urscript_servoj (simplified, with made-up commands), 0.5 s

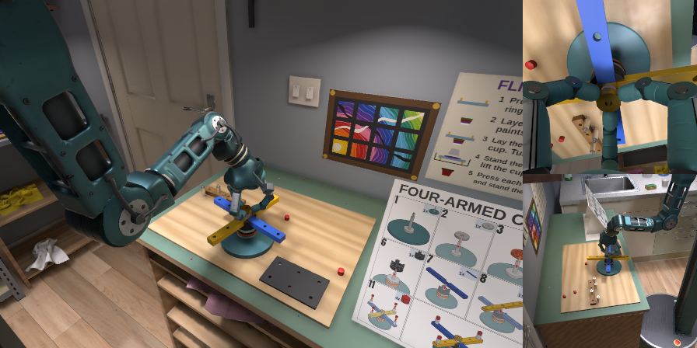R joints -29 4 101 -33 -82 -124, 418 125 102, -1 1 -100, -88 47 1, 24, tips 0 -22 136, 16 9 136, -18 11 137. Torso joints 827. Base. Camera 115 -361 547, 51 70 -50, 80 -59 -1
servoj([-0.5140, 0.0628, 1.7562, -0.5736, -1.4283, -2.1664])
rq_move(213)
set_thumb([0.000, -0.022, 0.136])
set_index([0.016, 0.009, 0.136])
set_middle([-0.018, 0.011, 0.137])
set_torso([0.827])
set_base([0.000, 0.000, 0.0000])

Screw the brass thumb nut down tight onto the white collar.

servoj([-0.5332, 0.2509, 1.5064, -0.6971, -1.9639, -1.3831])
rq_move(242)
set_thumb([0.000, -0.015, 0.133])
set_index([0.010, 0.005, 0.132])
set_middle([-0.009, 0.006, 0.132])
set_base([0.000, 0.000, 0.0003])
